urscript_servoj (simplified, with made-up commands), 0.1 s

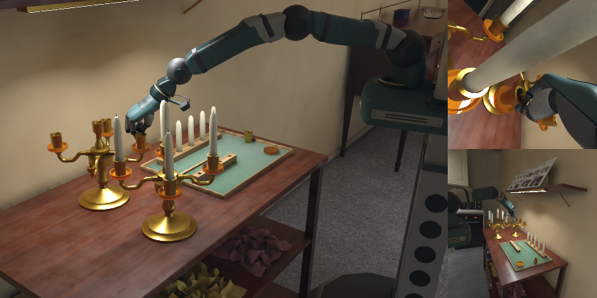R joints -28 71 47 21 -25, 756 369 956, 22 -18 -96, 67 74 1, 0, tips 8 52 120, 18 45 121, 6 44 73. Torso joints 735. Base. Camera 36 1520 1503, 33 -86 -40, -93 -37 2
servoj([-0.4882, 1.2384, 0.8262, 0.3658, -0.4446])
rq_move(255)
set_thumb([0.008, 0.052, 0.120])
set_index([0.018, 0.045, 0.121])
set_middle([0.006, 0.044, 0.073])
set_torso([0.735])
set_base([0.000, 0.000, 0.0000])

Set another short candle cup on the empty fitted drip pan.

servoj([-0.4883, 1.2390, 0.8253, 0.3660, -0.4445])
rq_move(254)
set_thumb([0.014, 0.037, 0.124])
set_index([0.017, 0.057, 0.126])
set_middle([0.006, 0.044, 0.074])
set_base([0.000, 0.000, 0.0004])
